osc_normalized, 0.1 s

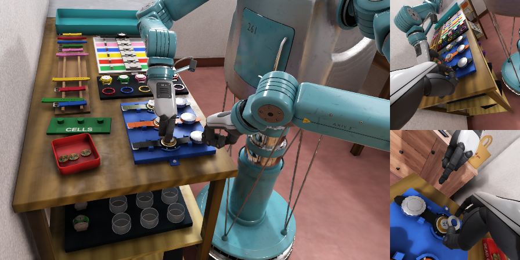R 447 55 844, 1 0 -100, 38 93 0, 15, tips 18 25 107, 18 67 108, 6 44 65. L 388 200 874, 0 2 -100, -19 98 2, 0, tips 33 -78 94, 29 -109 121, 5 -40 64. Base. Camera 735 593 1297, -47 -67 -57, -86 51 11

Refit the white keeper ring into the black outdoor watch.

[-0.010, 0.003, 0.003, 0.000, 0.000, 0.000, 0.98, 0.000, 0.000, 0.000, 0.000, 0.000, 0.000, 0.000, 0.006, -0.005, 0.000, 0.000, 0.000, 0.000, 0.000, 0.000, 1.00, 0.000, 0.000, 0.000, 0.000, 0.000, 0.000, 0.000, 0.000, 0.000, 0.000, 0.000, 0.000]
